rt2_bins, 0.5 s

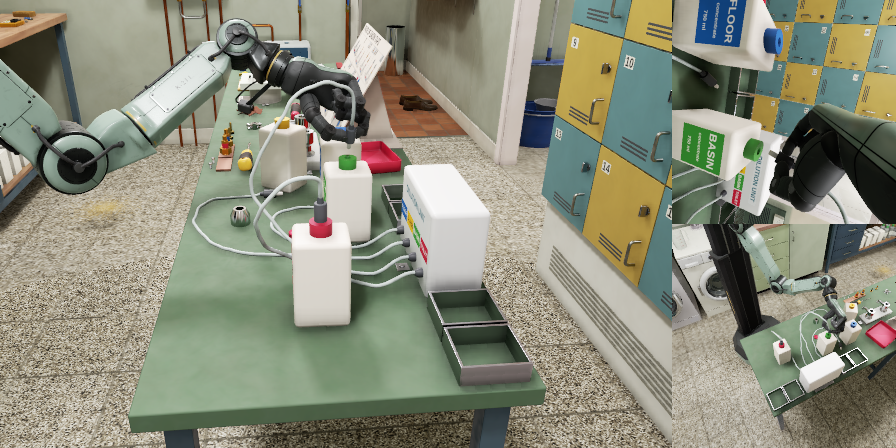R 750 -57 197, 13 -84 -53, 98 17 -3, 4, tips 24 39 129, 24 70 130, 8 55 75, -14 52 66. Camera 293 -928 516, 39 81 -45, 90 -44 0

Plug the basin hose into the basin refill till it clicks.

0 128 129 121 100 127 128 255 127 129 127 128 128 128 128 128 129 128 128 129
